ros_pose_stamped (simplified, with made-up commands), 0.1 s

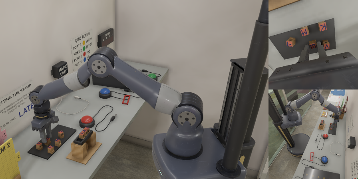R 615 -256 44, 0 0 -100, 54 84 0, 28. Base. Camera 466 809 853, -21 -85 -48, -98 22 3
pose: {position: {x: 0.6152, y: -0.2561, z: 0.0441}, orientation: {x: -0.279, y: -0.960, z: -0.001, w: 0.003}}
gripper: {position: 0.0277}
base: {forward: 0.0000, left: 0.0000, turn_left: 0.000}

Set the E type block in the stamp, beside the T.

pose: {position: {x: 0.6152, y: -0.2561, z: 0.0372}, orientation: {x: -0.279, y: -0.960, z: -0.001, w: 0.002}}
